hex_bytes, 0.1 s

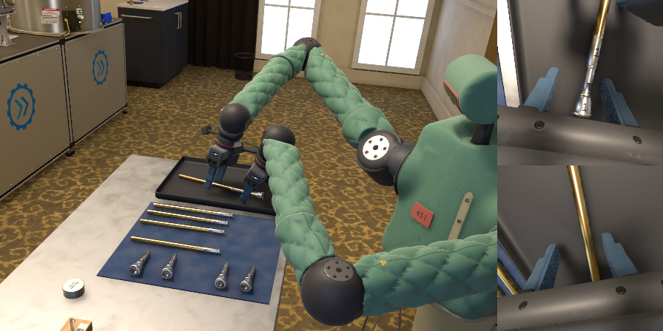R -64 656 1295, -26 96 -5, 42 16 90, 55. L 43 653 1241, -31 90 30, 42 -16 90, 55. Camera 679, 3 42 91, 100 -6 0

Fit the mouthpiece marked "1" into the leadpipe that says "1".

8127F47A78008008007F58157FD7898008008007F5
